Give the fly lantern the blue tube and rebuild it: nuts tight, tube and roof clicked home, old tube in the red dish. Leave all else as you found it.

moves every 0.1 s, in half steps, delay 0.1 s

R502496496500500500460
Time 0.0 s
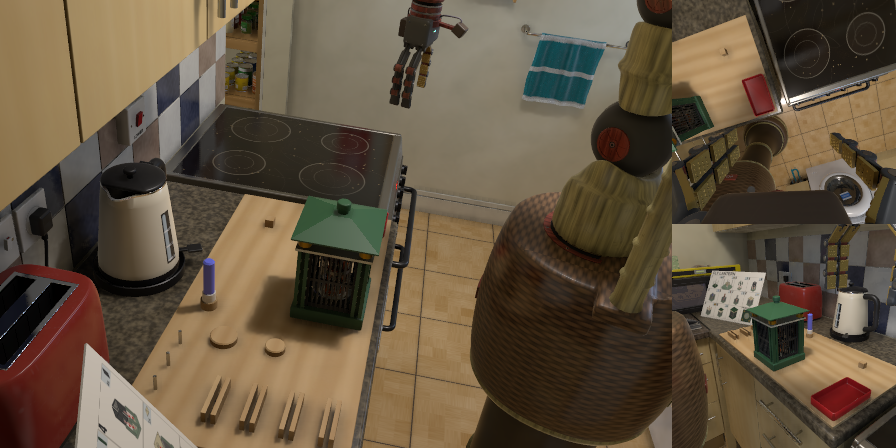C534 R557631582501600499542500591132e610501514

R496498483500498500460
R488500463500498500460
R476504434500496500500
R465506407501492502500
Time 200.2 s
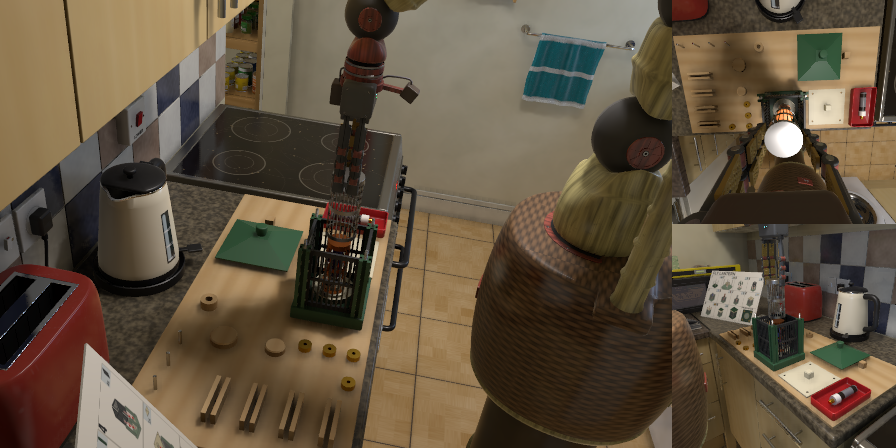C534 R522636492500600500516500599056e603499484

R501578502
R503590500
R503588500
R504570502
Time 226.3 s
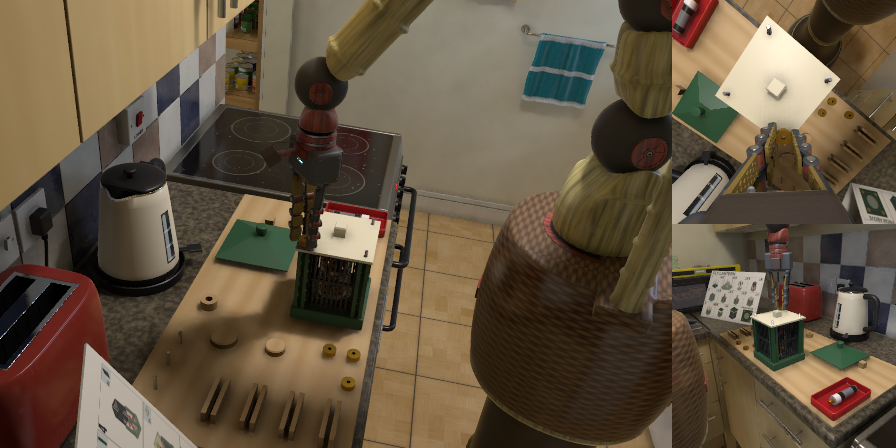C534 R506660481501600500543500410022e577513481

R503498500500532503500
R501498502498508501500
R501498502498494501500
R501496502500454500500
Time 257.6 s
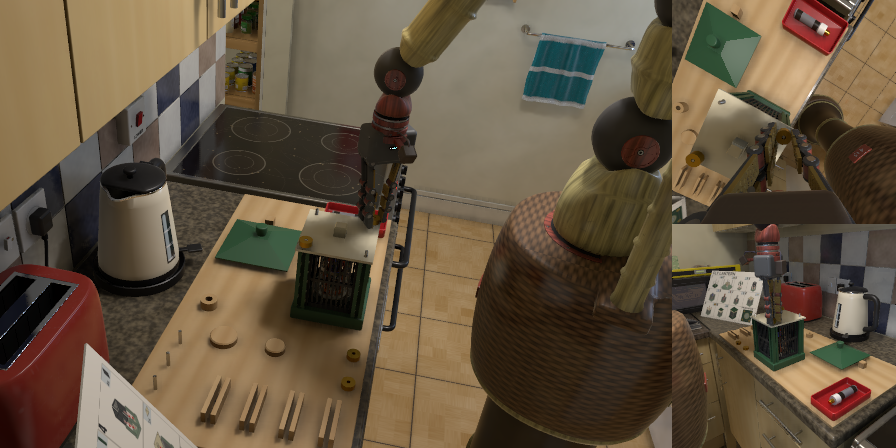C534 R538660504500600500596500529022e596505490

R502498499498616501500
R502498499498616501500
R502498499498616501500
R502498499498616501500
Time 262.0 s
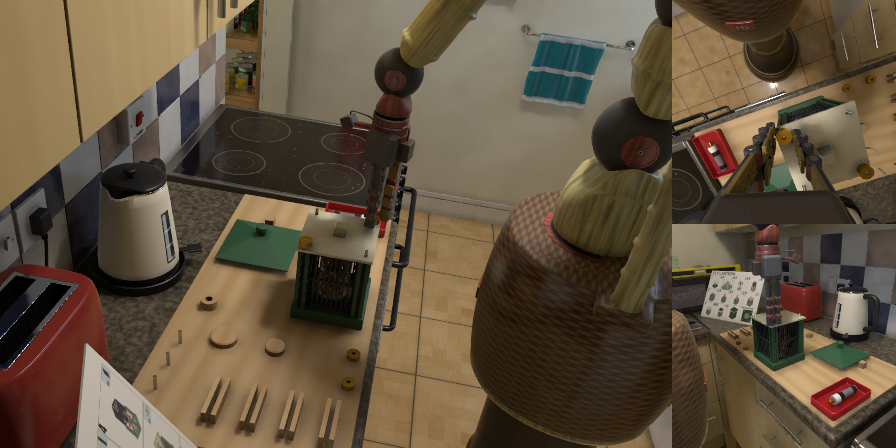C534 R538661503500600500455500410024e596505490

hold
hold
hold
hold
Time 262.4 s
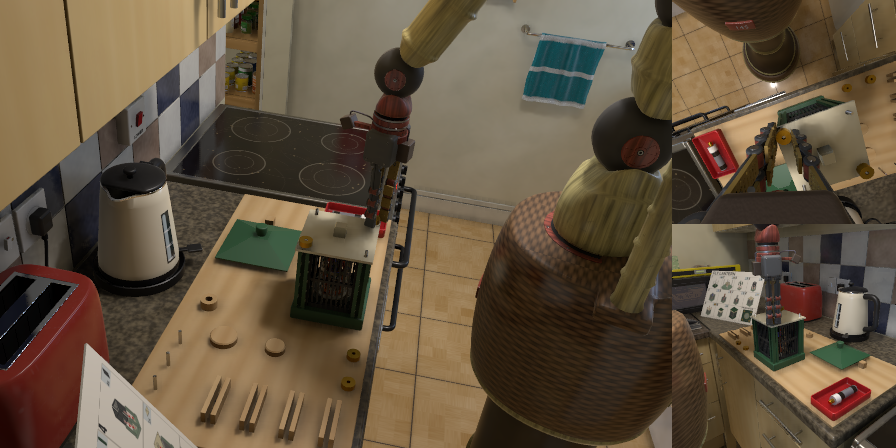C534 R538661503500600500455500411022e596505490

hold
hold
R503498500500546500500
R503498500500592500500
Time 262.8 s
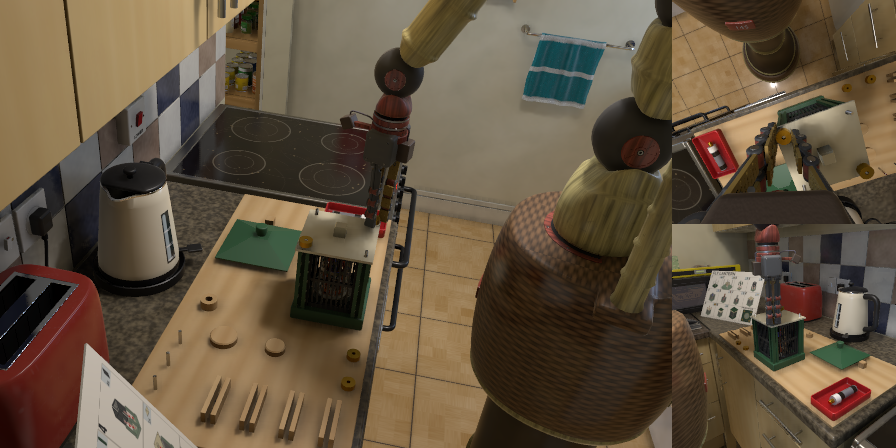C534 R538661503500600500453500412022e596505490

R503498500500614500500
R504498502500614500500
R504498502498616501500
R504498502497616500500
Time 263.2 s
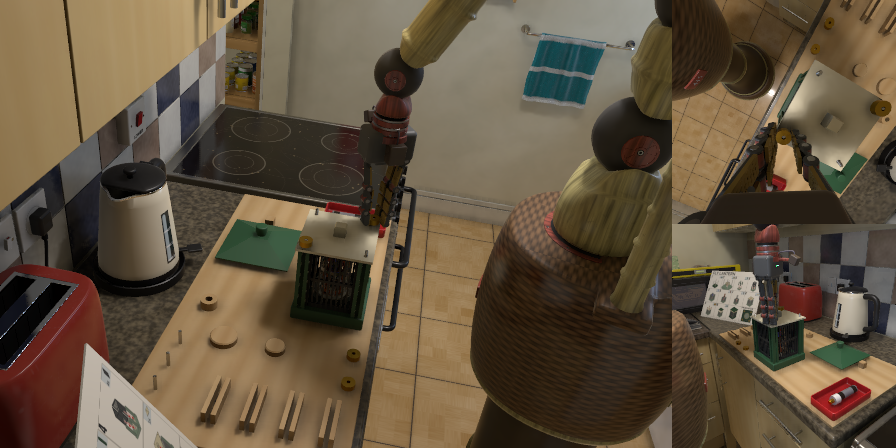C534 R538661503500600500404500473022e596505490

R504498502497616500500
R504498502498616501500
R504498499500616500500
R504498499500614500500
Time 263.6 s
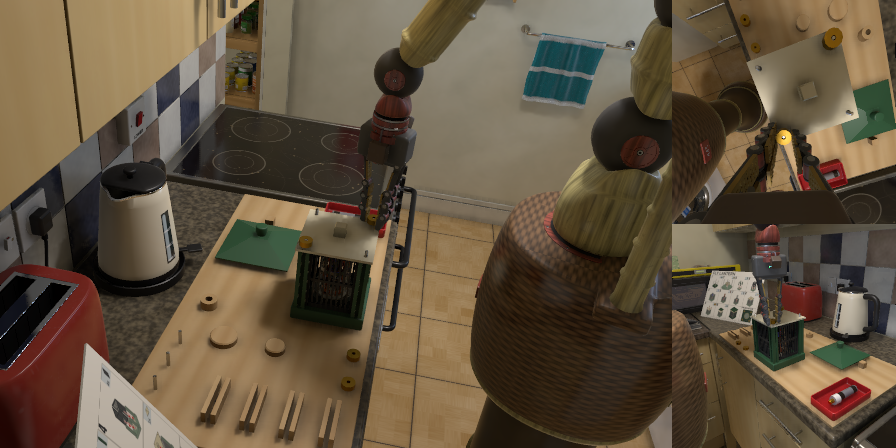C534 R538661504500600500415500553022e596505490

R504498499498614501500
R504498499498616501500
R504498499497616500500
R504498499497616500500
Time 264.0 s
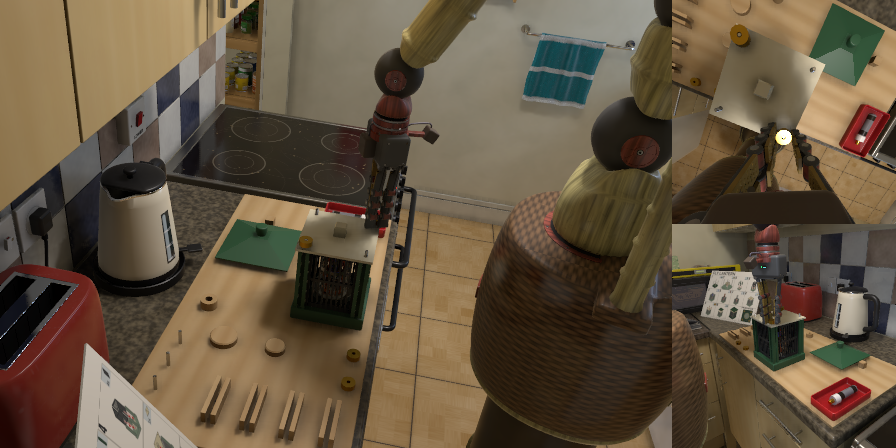C534 R538661504500600500482500598022e596505490

R504498499497616500500
R504498499497616500500
R504498499497614500500
R503498500498614501500
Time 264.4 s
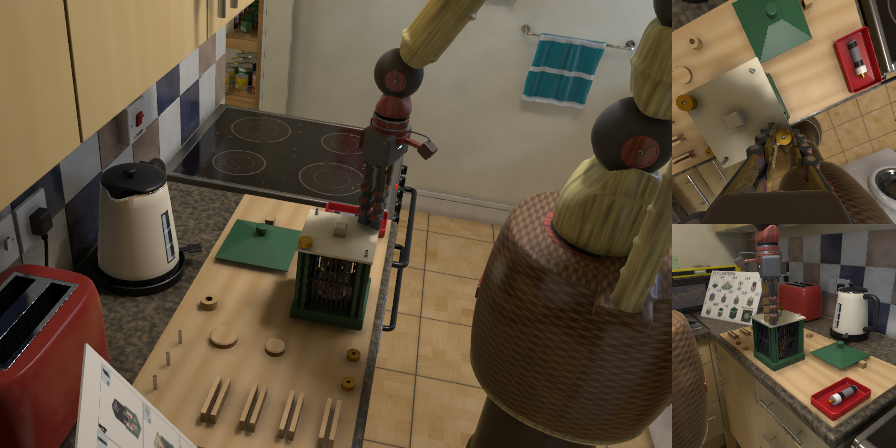C534 R538661504500600501561499580022e596505490

R503498500498616501500
R503498500498616501500
R502498499497616503500
R503498500497616503500
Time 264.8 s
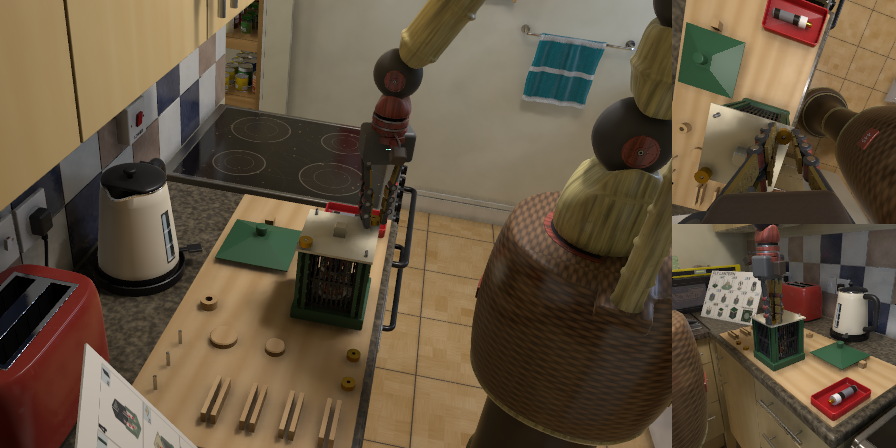C534 R538661504501600501600499509022e596505490

R503498500498616501500
R503498500498614501500
R503498500498614501500
R503498500498616501500
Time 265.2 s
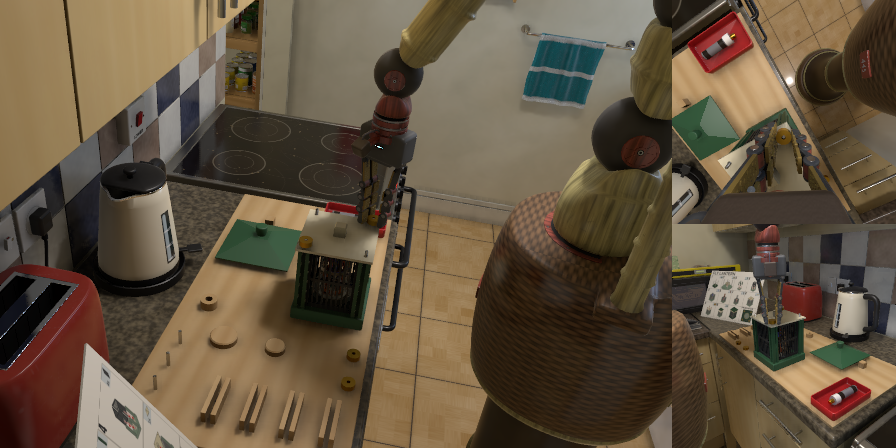C534 R538661503500600500574500433022e596505490

R503498500500616500500
R503498500500608500510
R503498500498572501508
R503498500498532501500
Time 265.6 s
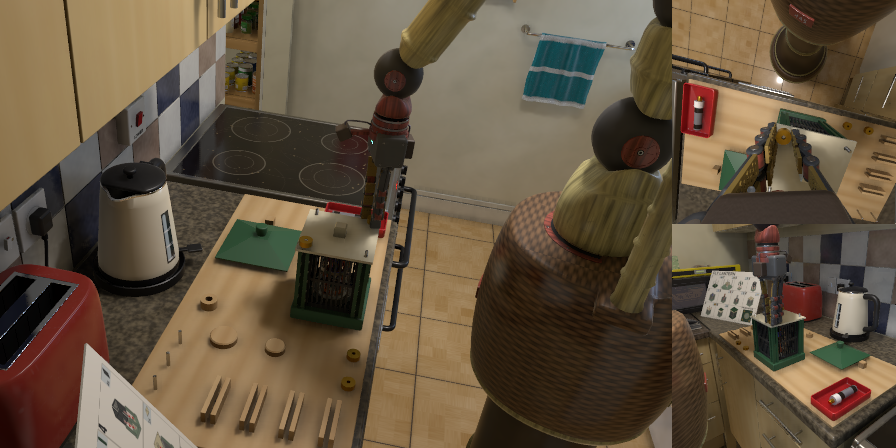C534 R538661503500600500505500400022e596505490

R503498500500508500500
R503498500500494500500
R501496502500454500500
R503496503500412500500
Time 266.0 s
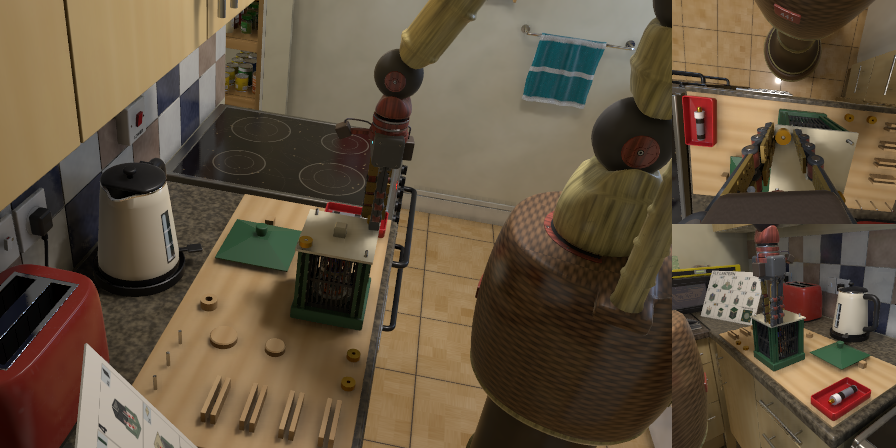C534 R538661503500600500502500400030e596505490

R504496502500388500500
R504498502500384500500
R503496500501384502500
R503496500501384502500
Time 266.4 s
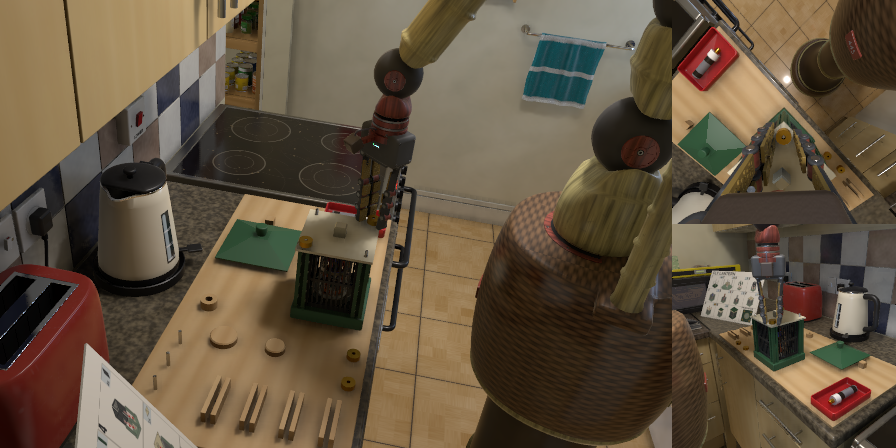C534 R538661503500600500572500431030e596505490

R503496500500384500500
R504498502500384500500
R503498503500384500500
R504498502500384500500
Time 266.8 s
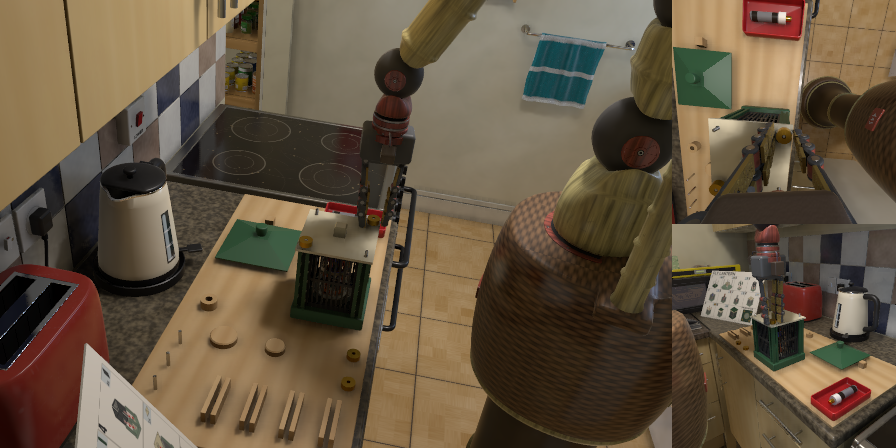C534 R538661503500600500600500508030e596505490

R503496500501384502500
R503496500501384502500
R503496500503384500500
R501498502502384499500
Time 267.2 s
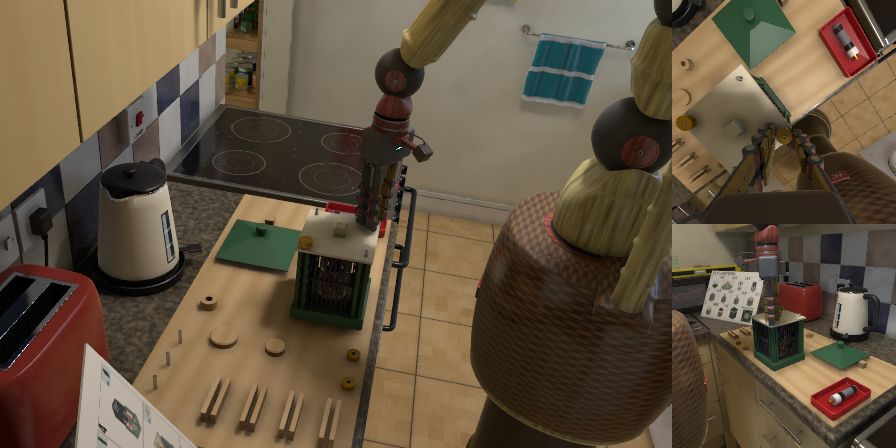C534 R538661503500600500561500579030e596505490

R503498500500384500500
R504498502500384500500
R504496502501384502500
R504496502501384502500
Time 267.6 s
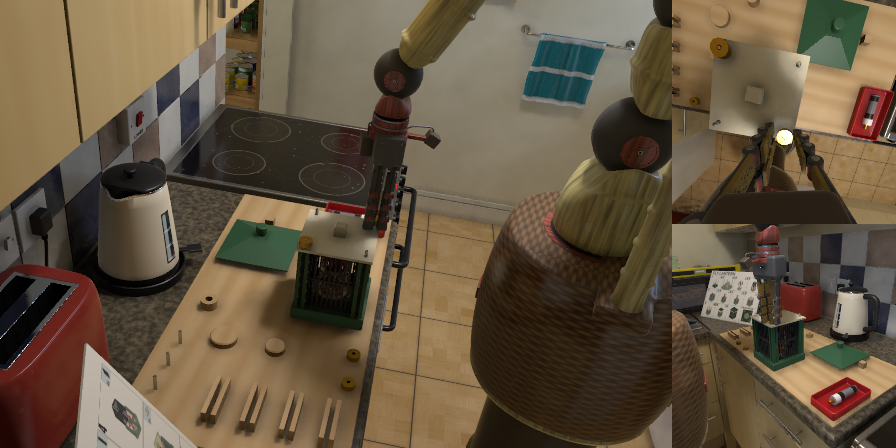C534 R538661503500600500482500598030e596505490

R503496500500384500500
R503498500502384499500
R501498502501384502500
R504498502501384502500
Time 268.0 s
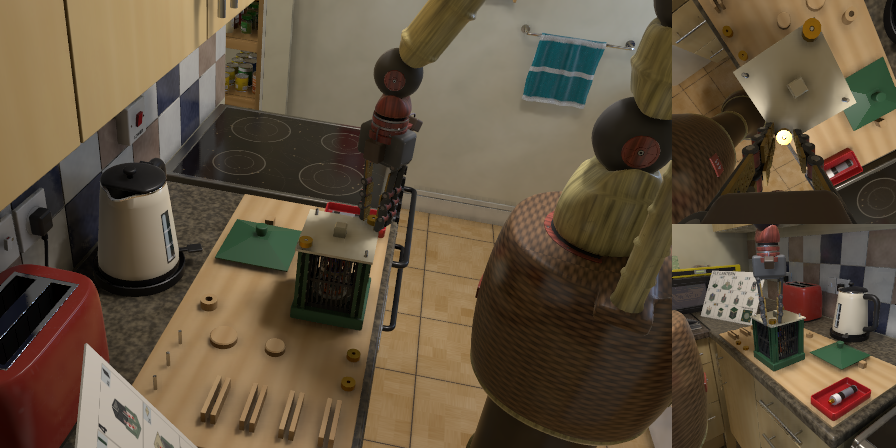C534 R538661503500600500415500553030e596505490

R504496502500384500500
R503496500500384500500
R503496500501384502500
R504498502501384502500
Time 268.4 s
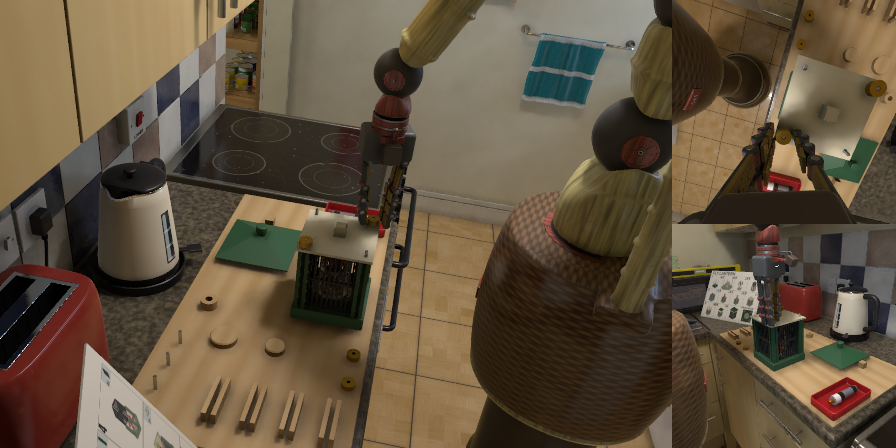C534 R538661503500600499404500473030e596505490

R504498502501384502500
R501496502500392500482
R503496500500430500500
hold
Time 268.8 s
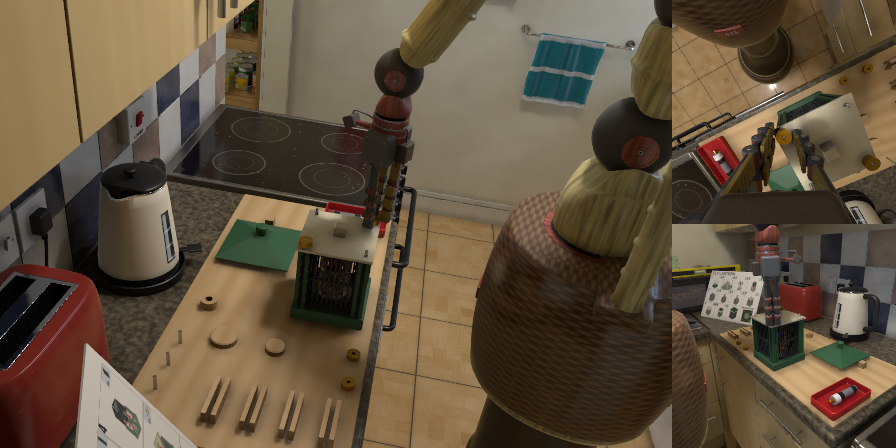C534 R538661503500600499451500413030e596505490

hold
hold
hold
hold
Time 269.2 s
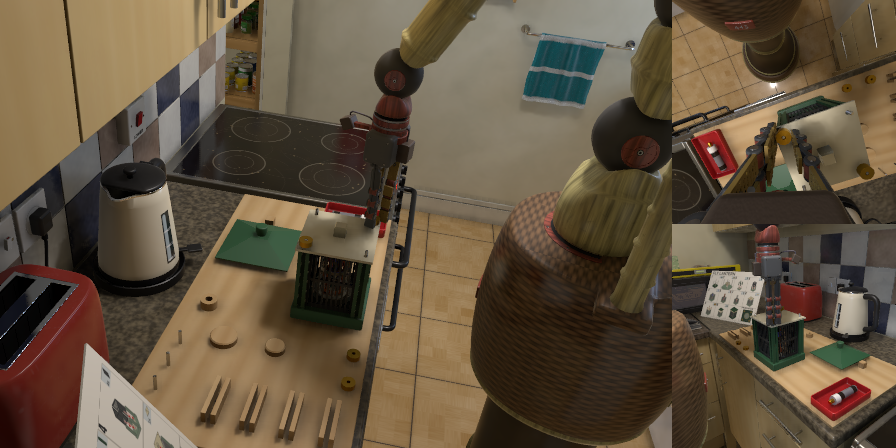C534 R538661503500600499455500411023e596505490

hold
hold
hold
hold
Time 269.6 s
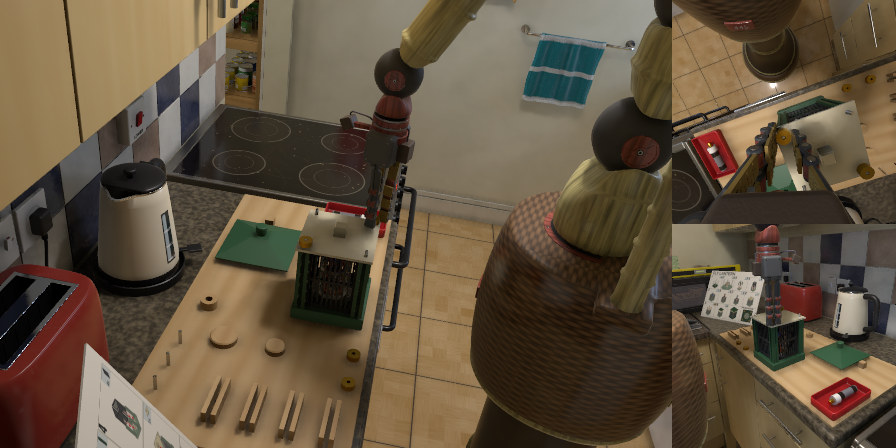C534 R538661503500600499455499411022e596505490

hold
R503498500500546500500
R503498500500592500500
R504498502500614500500
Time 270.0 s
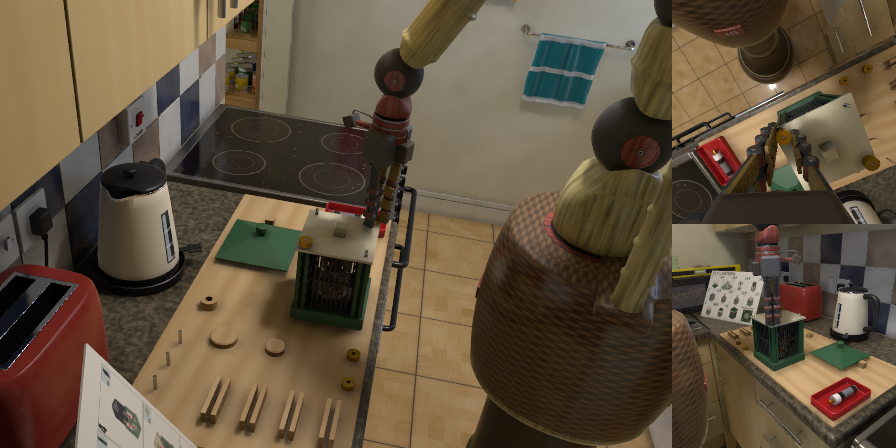C534 R538661503500600500437500422022e596505490

R504498502500614500500
R504498502499614498500
R504498502497616500500
R504498502498616501500
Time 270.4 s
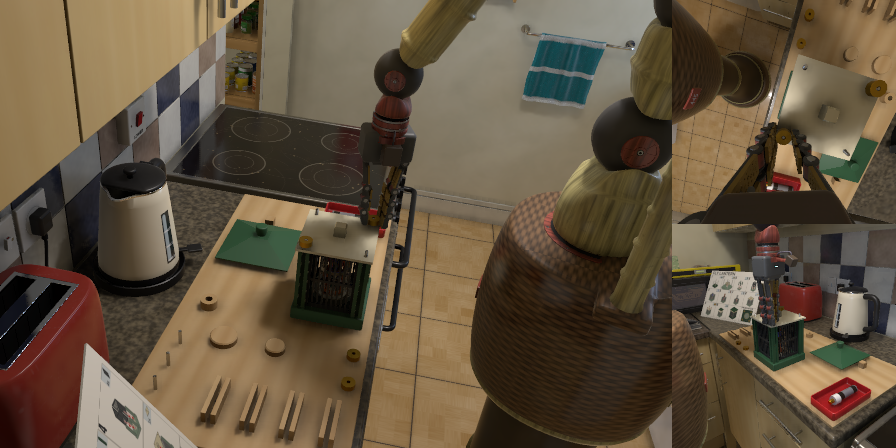C534 R538661503500600500400500493022e596505490

R504498502500616500500
R506498501499616498500
R506498501497616500500
R506498501497616500500
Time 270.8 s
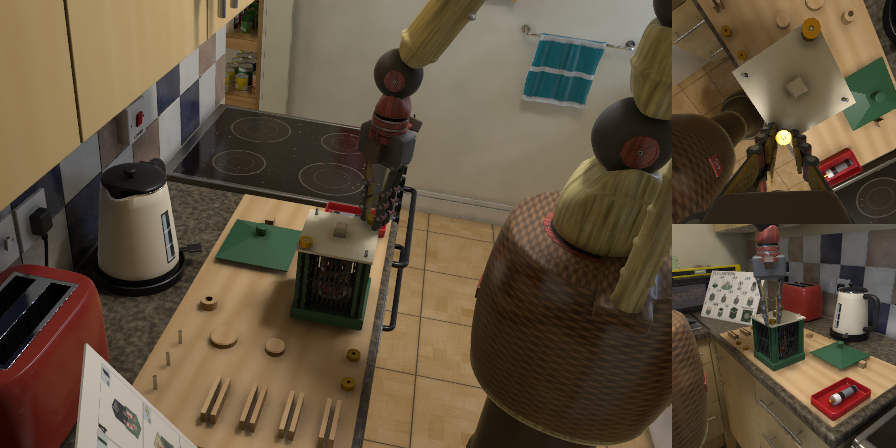C534 R538661504500600500428500569022e596505490

R504498499497616500500
R504498499499614498500
R504498499497614500500
R504498499497616500500
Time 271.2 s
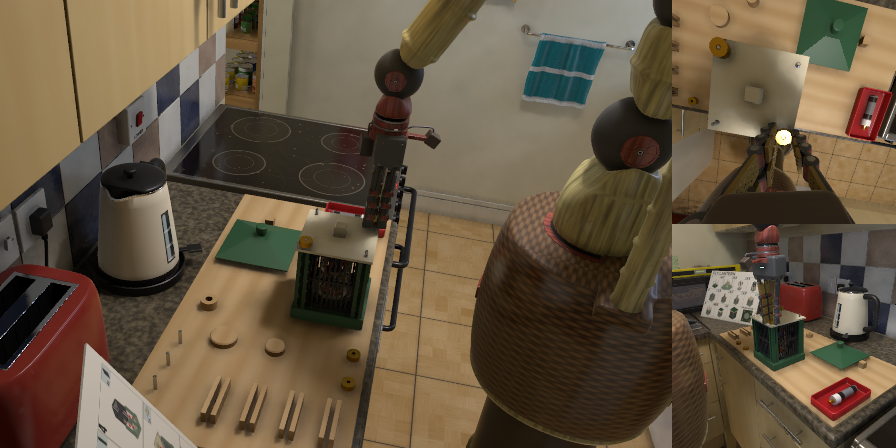C534 R538661504500600501502499600022e596505490

R504498499497616500500
R504498499497616500500
R504498499497616500500
R503498497497616503500
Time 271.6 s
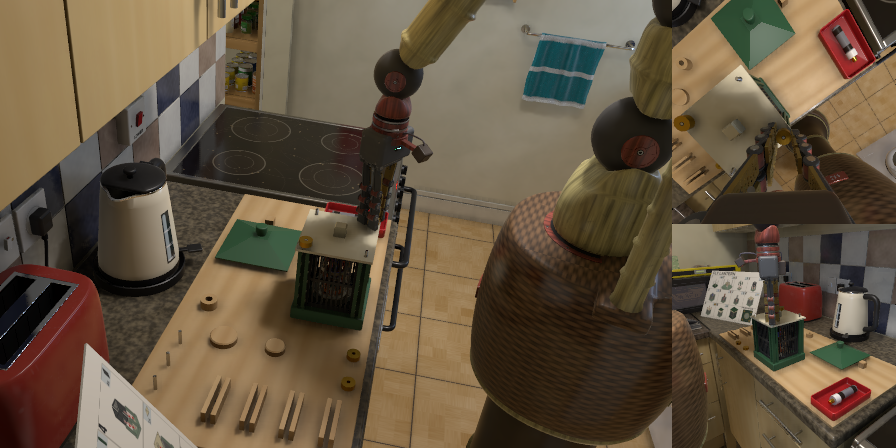C534 R538661504500600501576499565022e596505490

R502498499497616503500
R502498499497614503500
R502496499498614501500
R502496499498616501500
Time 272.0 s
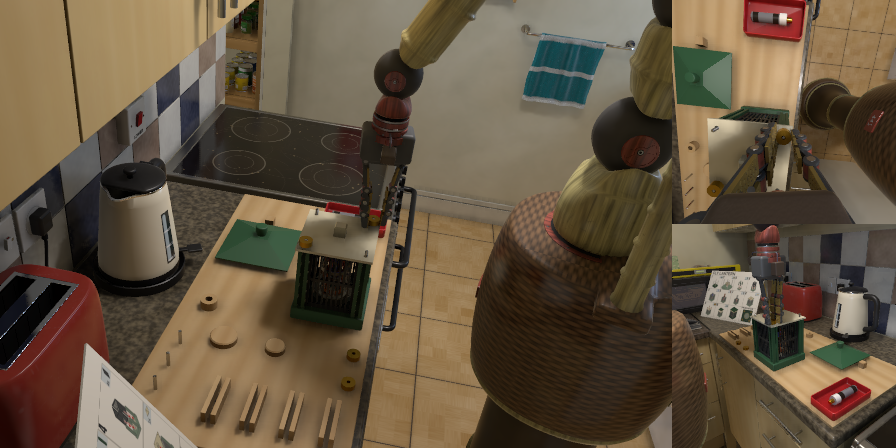C534 R538661504500600500599500488022e596505490

R502496499498616501500
R502496499498616501500
R503496500498616501500
R501496502498616501500
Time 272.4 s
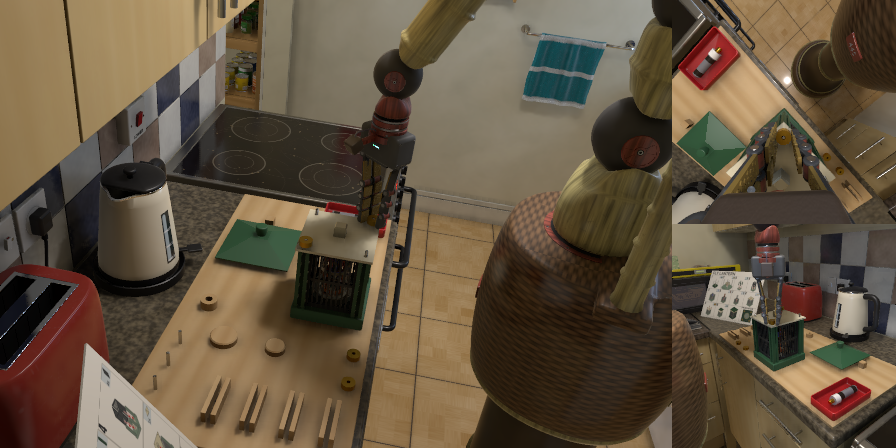C534 R538661503501600500558500419022e595505490

R501496502498608501510
R501496502498572501508
R501496502498532501500
hold
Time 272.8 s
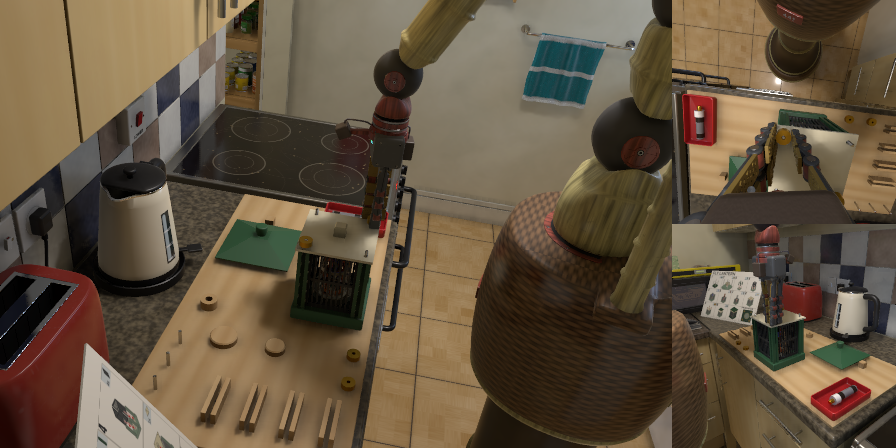C534 R538661503501600500499500400022e595505490

R501496502498494501500
R503498500500458500500
R503498500501418502500
R503498500501396502500
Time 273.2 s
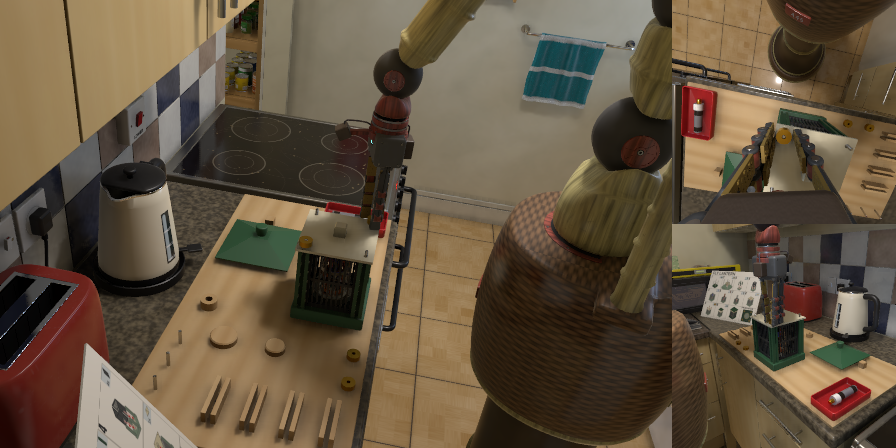C534 R538661503500600500517500401030e595505490

R504496502500394500500
R504496502500394500500
R504496502500394500500
R504498502500392500500
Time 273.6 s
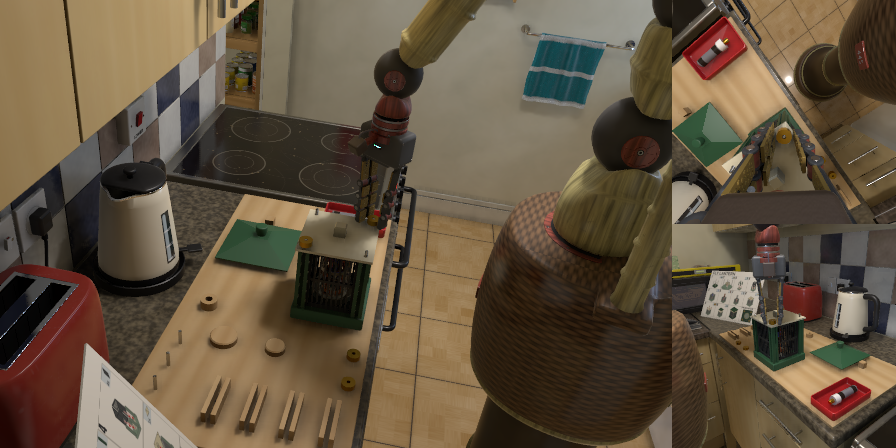C534 R538661503500600500580500441030e596505490

R503498500501392502500
R503498500501394502500
R503496500500394500500
R504496502502394499500
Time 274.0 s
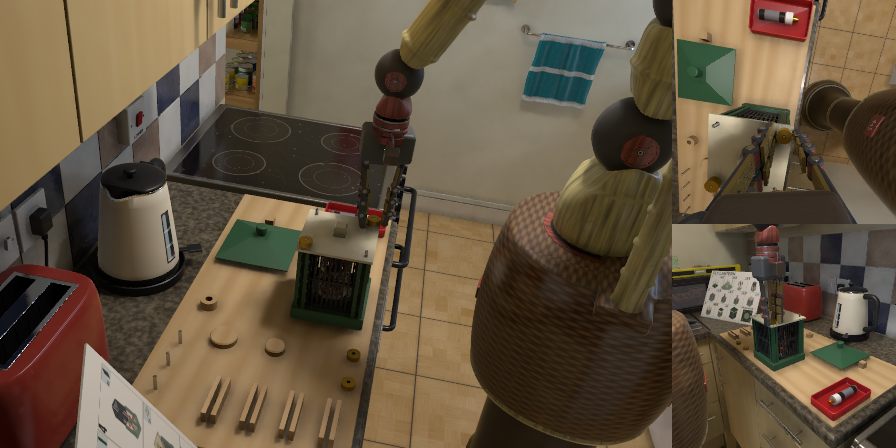C534 R538661503500600500599500513030e596505490

R504498502501392502500
R503498500500392500500
R503496500500394500500
R501496502501394502500
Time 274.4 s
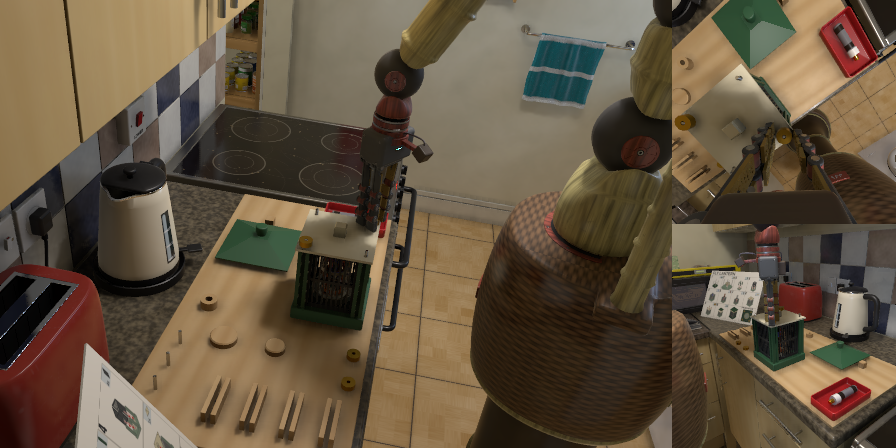C534 R538661503500600500562500579030e596505490

R504498502501394502500
R504498502502394499500
R503496500502400499482
R503496500500432500500
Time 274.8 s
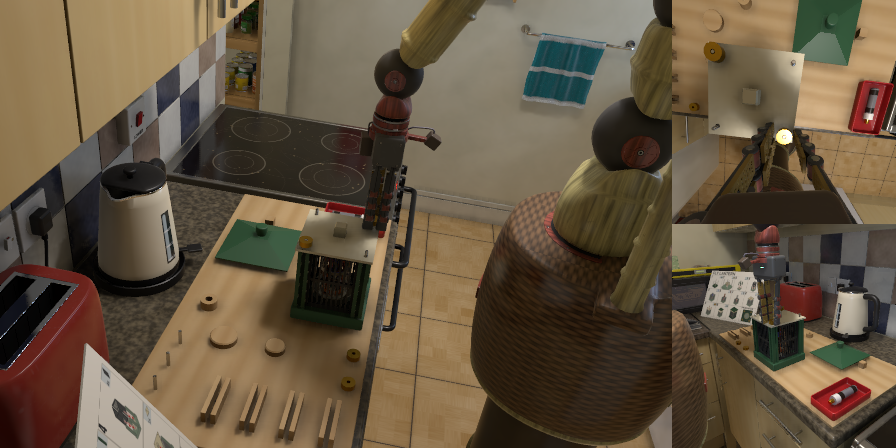C534 R538661503500600500490500600030e596505490

R504498502500470500500
R504498502
R503498500500506500500
R503496500498542501500
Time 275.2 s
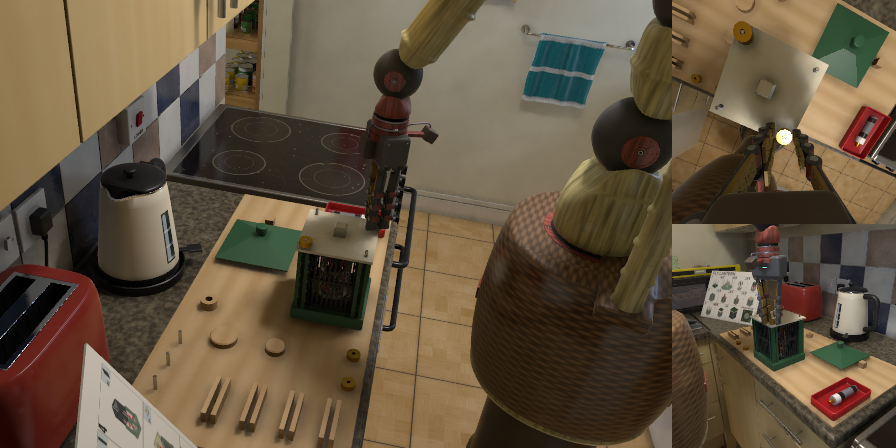C534 R538661503500600500469500595024e596505490

R503496500498582501500
R504496502500604500500
R504496499500608500500
R504496499498608501500
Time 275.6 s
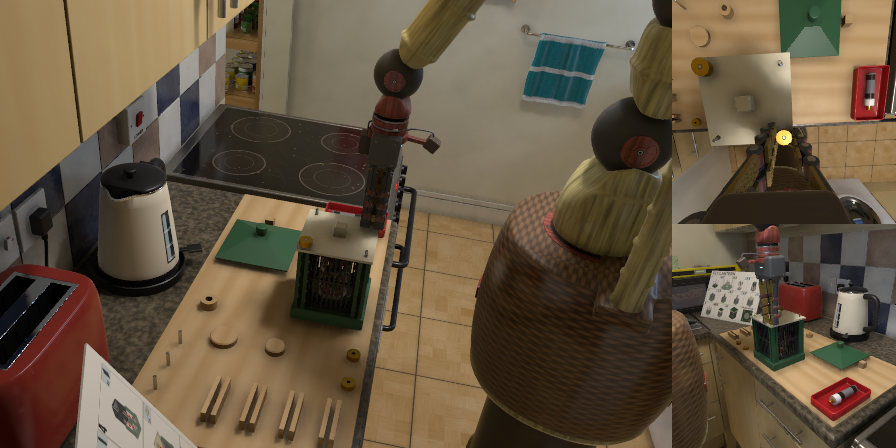C534 R538661504500600500526500597022e596505490

R504496499498606501500
R504496499498606501500
R504496499497608500500
R504496499497608500500
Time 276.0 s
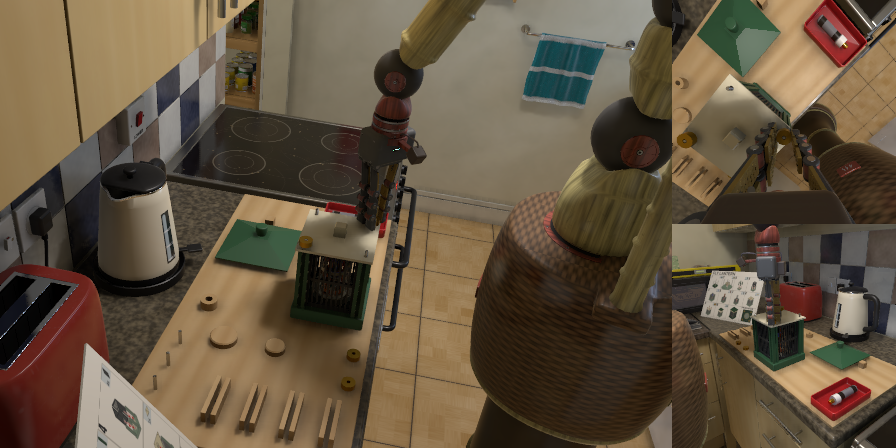C534 R538661504500600500586500551022e596505490

R504496499498608501500
R504496499498608501500
R503496500498608501500
R502496499498610501500
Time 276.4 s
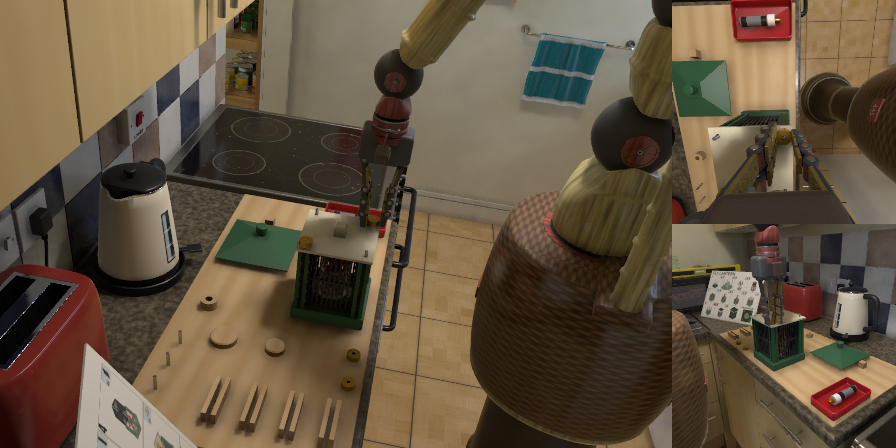C534 R538661504500600500597500477022e596505490

R502496499498610501500
R500496500498610501500
R501498502498610501500
R504498502498610501500
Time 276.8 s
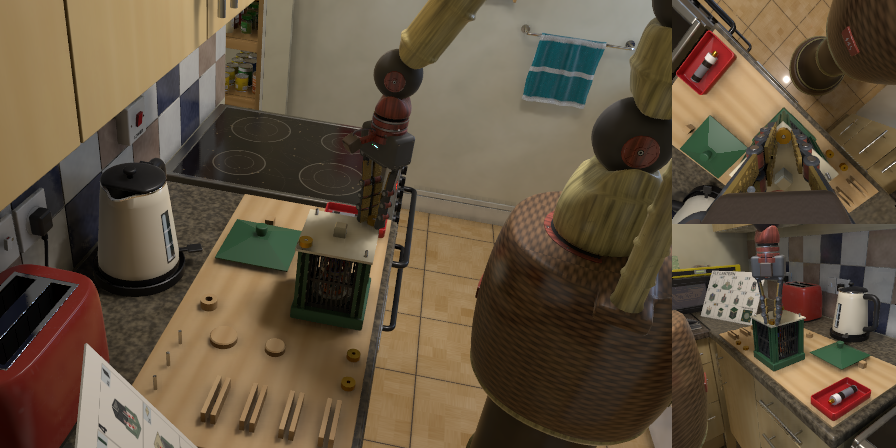C534 R538661503500600500553500415022e595505490

R506498501500604500500
R506498501500568500500
R506498501499530498500
hold
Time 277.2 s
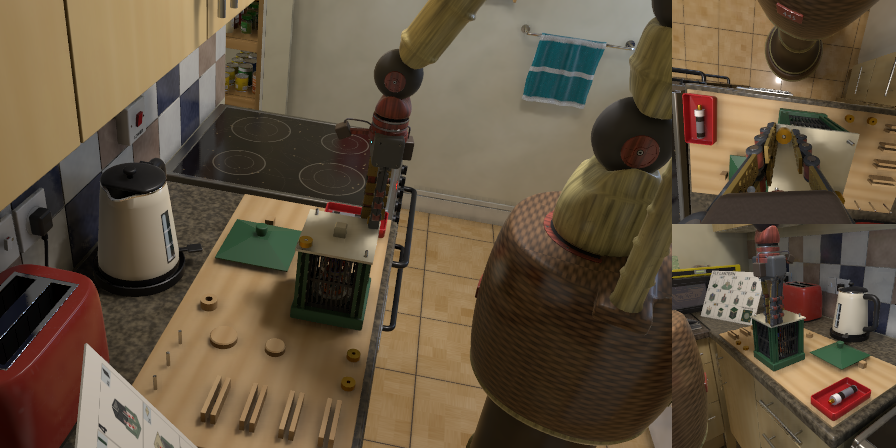C534 R538661503500600500499500400022e596505490

hold
R503496500500500500514
hold
hold
hold
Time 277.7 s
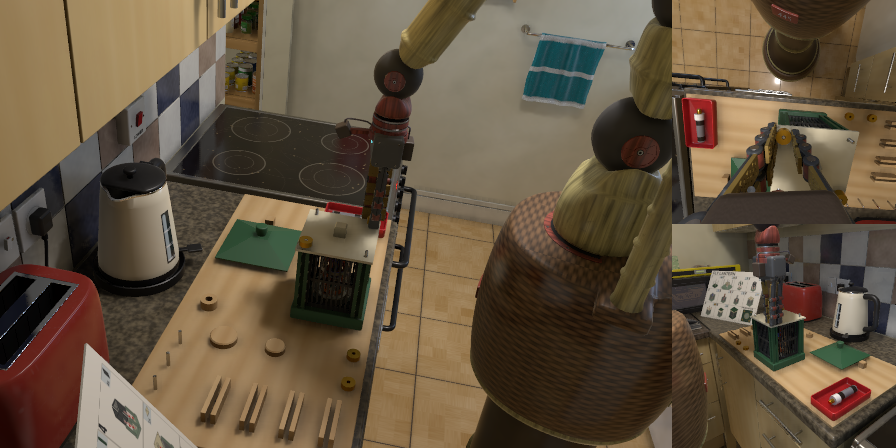C534 R538661503500600500497500400022e595505490

hold
hold
R503498503
hold
